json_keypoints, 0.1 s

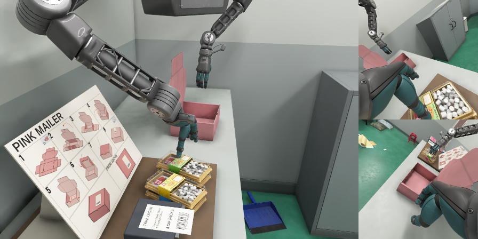R 86 -279 950, 7 -13 -99, -42 89 -15, 31, tips 15 24 124, 21 70 125, 3 69 125, -13 71 122. L -215 226 915, 1 -7 -100, -22 97 -7, 94, tips 15 9 124, 21 -98 127, 4 -102 126, -12 -103 122. Base. Camera -717 851 1358, 60 -69 -40, -75 -66 1
{"right": {"points": [77.3, -263.9, 1069.1, 96.4, -302.3, 954.1, 74.8, -256.6, 946.7], "thumb": [15.0, 23.7, 124.2], "index": [20.8, 70.2, 125.0], "middle": [3.5, 69.5, 125.2], "ring": [-12.8, 71.0, 121.6]}, "left": {"points": [-216.8, 234.9, 1034.8, -227.3, 281.7, 910.9, -202.8, 170.7, 919.4], "thumb": [14.6, 8.9, 124.0], "index": [21.2, -97.8, 126.6], "middle": [4.2, -102.3, 125.5], "ring": [-12.4, -103.0, 121.6]}, "base": [0.0, 0.0, 0.000]}

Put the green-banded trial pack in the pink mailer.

{"right": {"points": [77.2, -263.9, 1068.7, 96.3, -302.2, 953.7, 74.7, -256.7, 946.2], "thumb": [15.3, 23.1, 123.9], "index": [20.7, 69.6, 124.9], "ring": [-12.7, 71.5, 122.1]}, "left": {"points": [-233.9, 266.6, 1032.3, -242.6, 313.9, 908.5, -223.4, 201.9, 916.8], "thumb": [14.7, 8.9, 124.0], "index": [21.4, -102.0, 124.8], "middle": [4.3, -102.5, 125.5], "ring": [-12.4, -103.2, 121.6]}, "base": [0.0, 0.1, 0.000]}
